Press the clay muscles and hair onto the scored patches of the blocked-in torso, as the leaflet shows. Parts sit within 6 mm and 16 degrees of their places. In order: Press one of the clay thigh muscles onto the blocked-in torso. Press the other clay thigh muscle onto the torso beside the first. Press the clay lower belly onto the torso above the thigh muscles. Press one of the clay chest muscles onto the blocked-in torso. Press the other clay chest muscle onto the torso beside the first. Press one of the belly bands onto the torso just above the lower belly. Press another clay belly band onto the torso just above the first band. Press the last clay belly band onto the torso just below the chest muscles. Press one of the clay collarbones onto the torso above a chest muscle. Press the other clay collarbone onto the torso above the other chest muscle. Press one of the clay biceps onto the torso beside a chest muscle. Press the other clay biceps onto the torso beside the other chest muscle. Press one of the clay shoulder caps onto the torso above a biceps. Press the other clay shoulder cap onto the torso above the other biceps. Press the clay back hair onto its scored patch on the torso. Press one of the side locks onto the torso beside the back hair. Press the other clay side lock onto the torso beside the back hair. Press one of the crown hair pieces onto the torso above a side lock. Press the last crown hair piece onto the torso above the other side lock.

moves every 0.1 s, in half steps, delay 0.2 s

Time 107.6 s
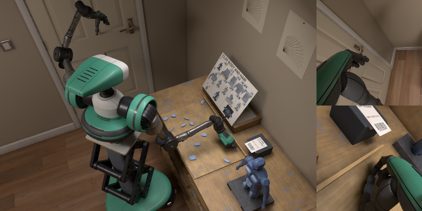C547 R576904523500600500571500429026t517519606i516576607m507544567r490542560l479541554e483852500 L388750646499600500454499411096t515512623i521394624m504394625r487393622l472396602e327768610

R489474474503514478500t499506499i501493499r500500498l500501498
R484480462502520467500
R480482450503524457500i501493498m500500498r499501498l500501498
R477480430505522447500
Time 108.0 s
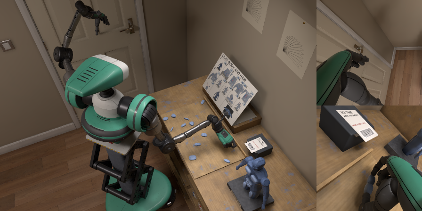C547 R575897519511599501566493425026t516519607i516575608m507545565r490542558l478541553e479854497 L388750646499600500454499411096t515512623i521394624m504394625r487393622l472396602e327768610

R475478411508520440500e420502413
R476476392513514437500e434482367
R478476385515508436500e450460341
R483476378519502437500e467438340
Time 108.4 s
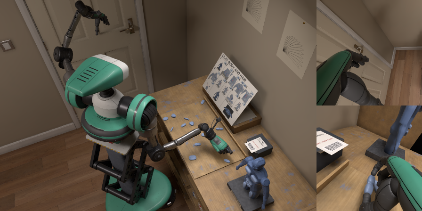C547 R572893504547588501547475415026t516519607i516575608m507544564r489543557l478542551e464856486 L388750646499600499454499411096t515512623i521394624m504394625r487393622l472396602e327768610

R489474378522500440500e484422353
R497468378524498442500e484424387
R503462380524496447500e476442428
R507456381527496452500e470456455
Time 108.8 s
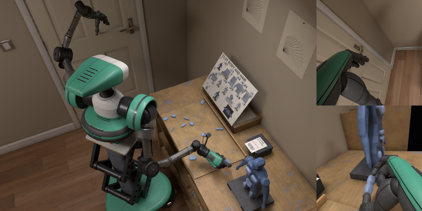C547 R570886479580559510533470411026t516519607i516575608m507544564r489543557l478542551e457845454 L388750645499600500454499411096t515512623i521394624m504394625r487393622l472396602e327768610

R512450385528494456500e479464466
R519442389529494461500e491466468
R524440392529494465500e501466469
R529438404531490472500e503472476
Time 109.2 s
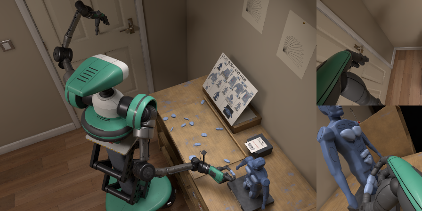C547 R573875455594527521528477407026t516519607i516575608m507544564r489543557l478542551e452834442 L388750646499600500454499411096t515512623i521394624m504394625r487393622l472396602e327768610

R534444422533486481500e506476481
R536458450528486490500e511490491
R535474475522488496500e513502500
R521488492513494498500e509508505
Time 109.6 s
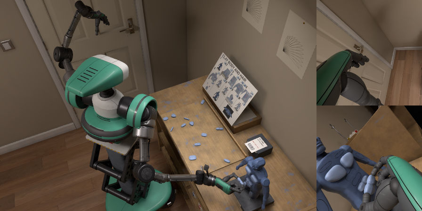C547 R580863437595504532533492406026t516519607i516575608m507544564r489543557l478542551e453828437 L388750646499600500454499411096t515512623i521394624m504394625r487393622l472396602e327768610

R507496498506498500500e503504503
hold
R500500500
R502500501t501506499m500501499r500500499
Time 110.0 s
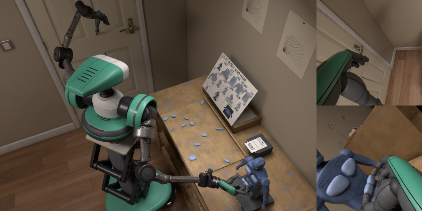C547 R583860436593500537537500407026t516519607i516575608m507544564r489543557l478542551e455828437 L388750646499600500454499411096t515512623i521394624m504394625r487393622l472396602e327768610

R515498505504502501500
R529496509506504502500
R532496512
R528498511502500501500
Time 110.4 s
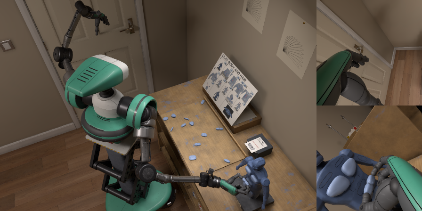C547 R585860436593500536536502407026t516519607i516575608m507545563r490543556l478542551e455829437 L388750646499600500454499411096t515512623i521394624m504394625r487393622l472396602e327768610

R522500509
R519500508
R511498505
R509498505
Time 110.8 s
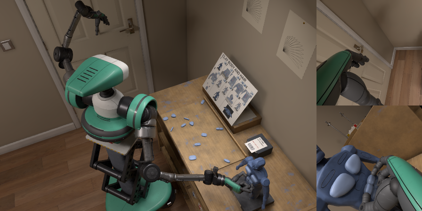C547 R590860438594500535535503406027t516518607i516575607m507545563r490543556l478542551e460831439 L388750646499600500454499411096t515512623i521394624m504394625r487393622l472396602e327768610

hold
hold
R504500501t500503500i500496499
R500500500t500500501i500499500
Rt499499500i500501500
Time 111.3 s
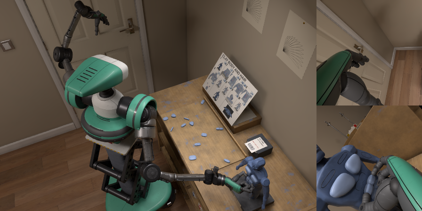C547 R591860438594500535535503406027t516518606i516575607m507545563r490543556l478542551e461831439 L388750646499600500454499411096t515512623i521394624m504394625r487393622l472396602e327768610

Rt499498500i500502500
Rt500498500i500503500
Rt499497502i499503502
Rt501496503i499503504
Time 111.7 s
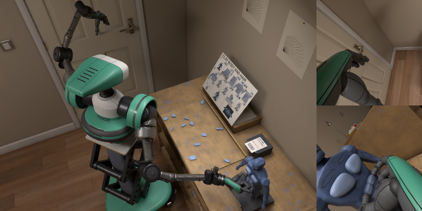C547 R591860438594500535535503407029t516517607i516577607m507545563r490543556l478542551e460831439 L388750646499600500454499411096t515512623i521394624m504394625r487393622l472396602e327768610

Rt500496503i499502502
Rt499496503i500501501
hold
Rt499496502
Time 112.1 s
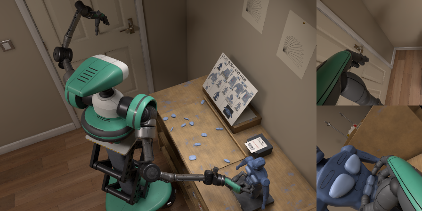C547 R590860438594500535535503407033t516515609i515580610m507545563r490543556l478542551e460831439 L388750646499600500454499411096t515512623i521394624m504394625r487393622l472396602e327768610

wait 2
R495500503
R486500498t499496501
R475500492
R465500492t501504497i501497498m500498512r500498510l501497509
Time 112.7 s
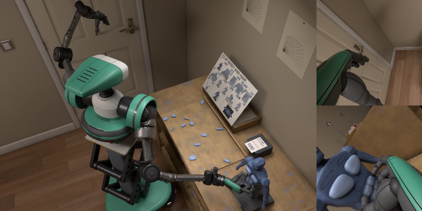C547 R590860438593500536536503407035t515513610i516580610m507545563r490543556l478542551e460831439 L388750645499600500454499411096t515512623i521394624m504394625r487393622l472396602e327768610

R455506505497508495500t502510496i501492498
R448514528492516491500t502513496i501488498
R449526564486522492500t501509498i500496499e470544545
R455534595481526494500t500503499i500498499m500500499r500500499l500500499e488546547
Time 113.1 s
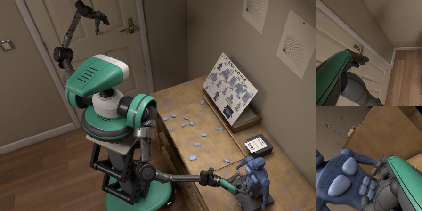C547 R583860437594500534534502406030t516515608i516577608m507543572r490540564l479539558e454831439 L388750646499600500454499411096t515512623i521394624m504394625r487393622l472396602e327768610

R465538615482524499500t500497500i500498500m499500500r500499500l500501500e516532530
R474540622486520504500t500499500i500496500e538520518
R482536622490516512500t500501500r500500501e551518518
R484534623492516519500t500504500l501500500e545530539
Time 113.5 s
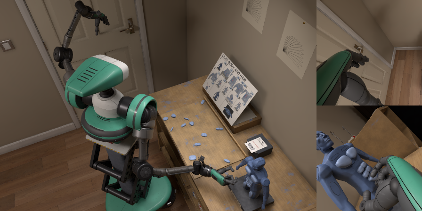C547 R574867453598499518518490402019t516522606i517570607m506543574r490540565l478539559e451839447 L388750646499600500454499411096t515512623i521394624m504394625r487393622l472396602e327768610

R489530626493518523500t500501500i500498500m501500500e533546564
R492526629496518526500t501503499i501496499m501500498r500500498l500500499e530550580
R495526628499518531500t501500500i500499500m500501500r501500500l500499500e545542580
R497522627502518534500t500503499i500499499m500500499r500500499l500500499e548536590
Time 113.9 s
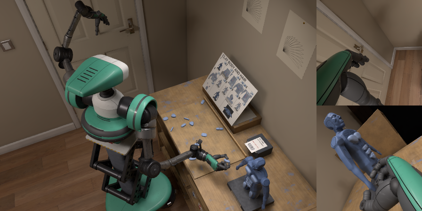C547 R570874478599511505507485401016t517524607i517568608m506543574r490540566l479539560e459845455 L388750645499600500454499411096t515512623i521394624m504394625r487393622l472396602e327768610

R500520625503518539500t500501500i500502500m500500501r500500501l500500501e542534609
R502518626506518542500e532532631
R502516626509518547500i500502501
R503516628510516549500
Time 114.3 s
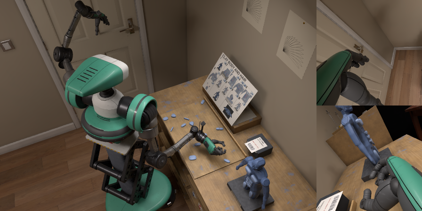C547 R568880504594534492497486401013t517527606i518566607m506543573r490540565l479539559e467853474 L388750646499600500454499411096t515512623i521394624m504394625r487393622l472396602e327768610

R504518626512514552500
R505522623515514555500
R505524614516510559500
R506526604518504560500
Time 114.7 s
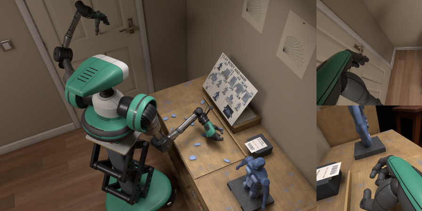C547 R568885530575564485489490401014t517526606i518568608m506543574r490540566l478539560e475855504 L388750646499600500454499411096t515512623i521394624m504394625r487393622l472396602e327768610

R506528583517498553500
R505530560516494544500
R504534537512492535500
R504536522509492526500
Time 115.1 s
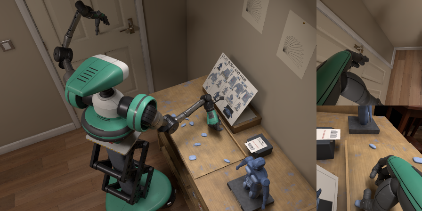C547 R568892551543590491488495401014t517526606i518568608m506543574r490540566l478539560e486844527 L388750646499600500454499411096t515512623i521394624m504394625r487393622l472396602e327768610

R501524511
hold
hold
hold
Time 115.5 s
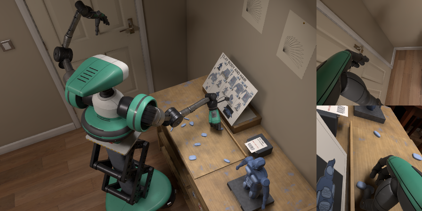C547 R567899557526597498493499400014t517526606i518568608m506543574r490540566l478539560e492837532 L388750646499600500454499411096t515512623i521394624m504394625r487393622l472396602e327768610

R503516497502502501500
R506530495502506501500
R504532495
R501524498
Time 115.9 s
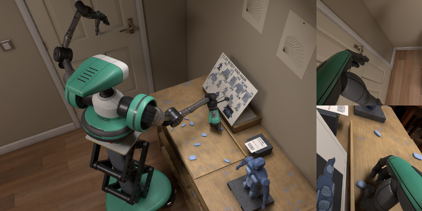C547 R567900557526597498493500400014t517526606i518568608m506543574r490540566l478539560e492837532 L388750646499600500454499411096t515512623i521394624m504394625r487393622l472396602e327768610

R500520500
R500516500
R500510500
hold
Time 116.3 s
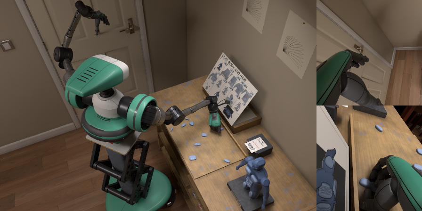C547 R568906557526597498490500400014t517526606i518568608m506543574r490540566l478539560e495834533 L388750646499600500454499411096t515512623i521394624m504394625r487393622l472396602e327768610

Rt500500501
hold
Rt500502501i500498501
R498502499t500504500i500495500
R498500499t500504500
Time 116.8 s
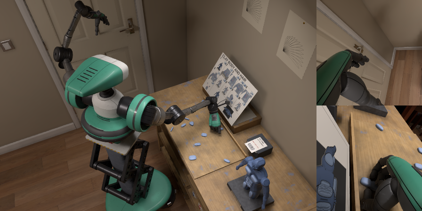C547 R568906557526597498490501400014t517527606i518568607m506543574r490540566l478539560e495834534 L388750646499600500454499411096t515512623i521394624m504394625r487393622l472396602e327768610

Ri500495500
Rt500502500i500495500
Rt500502500
Rt500502500i500495500
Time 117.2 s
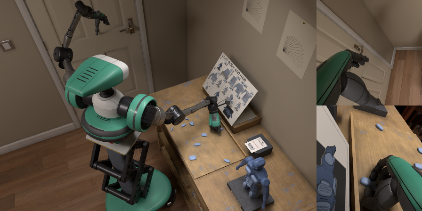C547 R568906557526597498490501400007t517531606i518562608m506543574r490540566l478539560e495834534 L388750646499600500454499411096t515512623i521394624m504394625r487393622l472396602e327768610

Rt500500499i500499499r500500499l501500499
Rt500502498i500497498m500500497r500500497l501500497
hold
Rt501504499i501496499m500500497r500500497l501500497
Rm500500497r500500497l500500498
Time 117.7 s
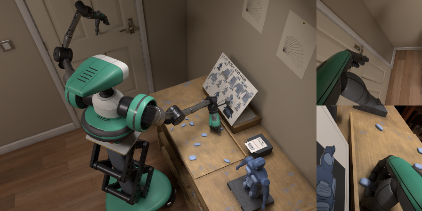C547 R568906557526597498490500400005t517531606i518560607m506543573r490540565l479539559e495834533 L388750646499600500454499411096t515512623i521394624m504394625r487393622l472396602e327768610

Rt500501500i500497499m500500497r500500497l500500498
Ri500497499m500500497r500501498l500501498
hold
R498500499
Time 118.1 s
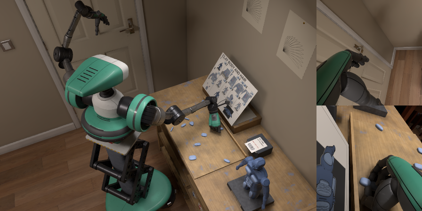C547 R568906557526597498490500400004t518532606i518560608m507544569r490540561l479539556e495834534 L388750646499600500454499411096t515512623i521394624m504394625r487393622l472396602e327768610

R485500502500498500500
R472500504500496500500e473528486
R465500504500496500500
R465500504500496500500
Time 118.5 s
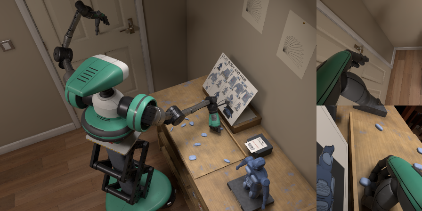C547 R567906557526597498491500400004t518532606i518560608m507543567r490541560l479540554e493835533 L388750646499600500454499411096t515512623i521394624m504394625r487393622l472396602e327768610

R465500504500494500500
R469500505
R480500504
hold
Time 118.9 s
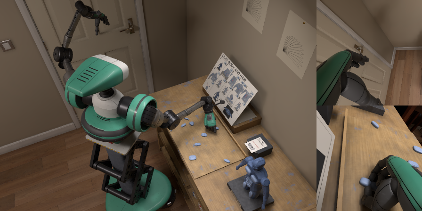C547 R560906558526597499494501400004t518532606i518560608m507543567r490541560l479540554e486841530 L388750646499600500454499411096t515512623i521394624m504394625r487393622l472396602e327768610

hold
hold
hold
Ri500498499m500500501
Ri500499500m500500501
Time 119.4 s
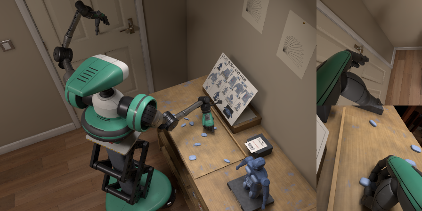C547 R557906559526597499495500400006t518532606i518561608m507543567r490541560l479540554e484843530 L388750646499600500454499411096t515512623i521394624m504394625r487393622l472396602e327768610

Rt500499500i500501500m500500499
Rt500498500i500501500m500500499
Rt500497500i500502500
Rt500497500i500503500
Rt500497500i500504500
Rt500499500i499504500
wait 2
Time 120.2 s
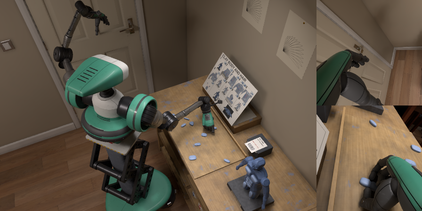C547 R557906559526597499495500400011t518528606i518564608m507543567r490541560l479540554e484843530 L388750646499600500454499411096t515512623i521394624m504394625r487393622l472396602e327768610

hold
R498490499
R498480499
R498470499501498498500m500500503r500500502l500500502
R499466498501498496500m500500505
R499468498500498485500m500500505r500500502
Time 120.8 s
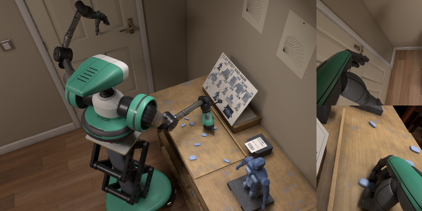C547 R557904559526597499495501400012t518528606i517566608m507543567r490541560l479540554e483843529 L388750646499600500454499411096t515512623i521394624m504394625r487393622l472396602e327768610

R502472499498498472500t499497500i500502500m500500504r500500502l500500502
R508474502499496462500t498492500i499508499r500500502
R515470505502494452500t498488502i498513501r500500502
R517464505504490445500t498489504i498512504r500500502l500499501e475526459
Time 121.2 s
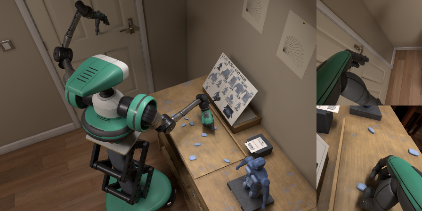C547 R557898558535594500497501400012t518527606i517567608m507543573r490541563l479540557e479846527 L388750646499600500454499411096t515512623i521394624m504394625r487393622l472396602e327768610

R517460507506486439500t499492504e478526449
R514456508506484437500e489524438
R512452510506482437500r500500501l501500501e509518430
R505452510506478437500e514514427
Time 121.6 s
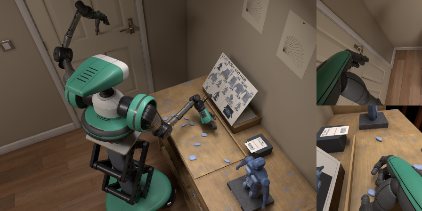C547 R562890560567574506504504400033t515514610i515580611m507543574r490540565l478540558e474851519 L388750646499600500454499411096t515512623i521394624m504394625r487393622l472396602e327768610

R501450511508472440500e509510430
R494448513507468443500e504508430
R487446515506464445500e508504431
R483448516505460447500e516498427
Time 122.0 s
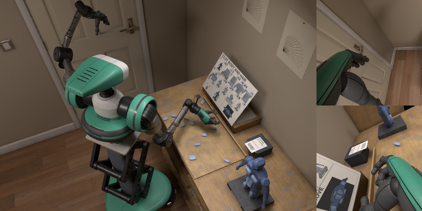C547 R564879562590539521521503402035t515512611i515581612m507543574r490540566l479540559e476854505 L388750646499600500454499411096t515512623i521394624m504394625r487393622l472396602e327768610

R480448517505456449500
R476448518504454453500
R471450519500450458500
R467454519497446461500
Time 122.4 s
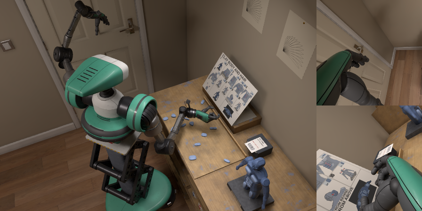C547 R561866567588503547547495412035t515512611i515581612m507543574r490541566l479540559e478854491 L388750646499600500454499411096t515512623i521394624m504394625r487393622l472396602e327768610

R463458520496442465500
R458462521492440472500e561450431
R458468523488440478500e565440436
R458476523484440483500e567434445
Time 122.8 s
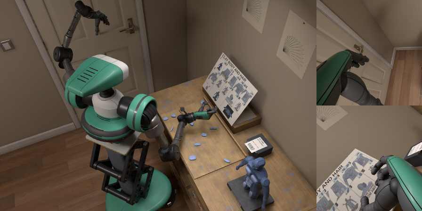C547 R553856572562483576573478435035t515512611i515581612m507543574r490541566l479540559e486848476 L388750646499600500454499411096t515512623i521394624m504394625r487393622l472396602e327768610

R458482523481438486500e569426452
R458490523475438492500e570418461
R460498523470442497500e571412473
R462508522466444500500
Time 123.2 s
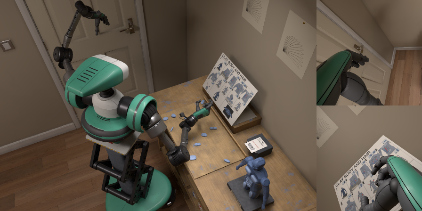C547 R542851578522486596589463474035t515512611i515581612m507543574r490541566l479540559e500835464 L388750646499600500454499411096t515512623i521394624m504394625r487393622l472396602e327768610

R467516519461448503500
R476528518456452508500
R481536515451458510500
R491544510445464509500
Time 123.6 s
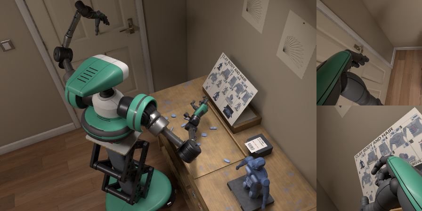C547 R533853582483509598591463519035t515512611i515581612m507543574r490541566l479540559e513818460 L388750646499600500454499411096t515512623i521394624m504394625r487393622l472396602e327768610

R499550504441472509500
R511558499439480509500
R513562498439486509500e494514505
R517554493446494505500e465572485
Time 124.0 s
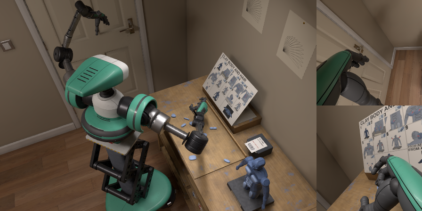C547 R529864584457540581583483553035t515512611i515581612m507543574r490541566l479540559e521803464 L388750646499600500454499411096t515512623i521394624m504394625r487393622l472396602e327768610

R522544484456502501500e459578483
R529538481463506497500e475550499
R528542483461508497500
R535550479451514496500
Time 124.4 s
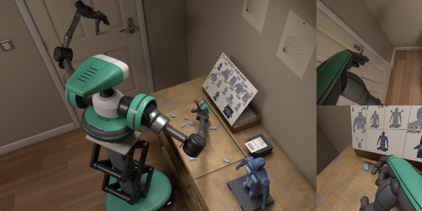C547 R532876581450564558580508559035t515512611i515581612m507543574r490541566l479540559e517812462 L388750646499600500454499411096t515512623i521394624m504394625r487393622l472396602e327768610

R545556470442522491500
R549554463442530485500
R551548455448534478500
R552540447452538473500
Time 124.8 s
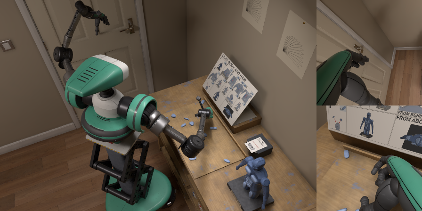C547 R539887576457582538586523546035t515512611i515581612m507543574r490541566l479540559e516818467 L388750646499600500454499411096t515512623i521394624m504394625r487393622l472396602e327768610

R548530445457538470500
R538520451463536470500
R528514462471530472500
R520512475478526475500
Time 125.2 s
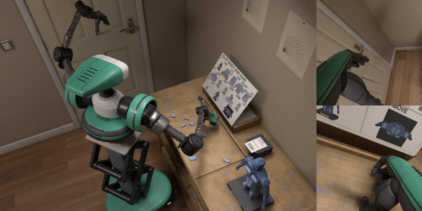C547 R550896565480597516597518515035t515512611i515581612m507543574r490541566l479540559e515824473 L388750646499600500454499411096t515512623i521394624m504394625r487393622l472396602e327768610

R511510485485518481500
R504506495491510489500
R500502500
hold
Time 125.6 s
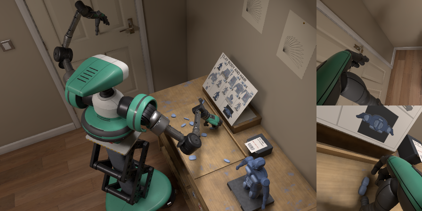C547 R556898559498600502600502494035t515512611i515581612m507543574r490541566l479540559e513828478 L388750646499600500454499411096t515512623i521394624m504394625r487393622l472396602e327768610

hold
R501512498499496502500
R502524499
R502528499
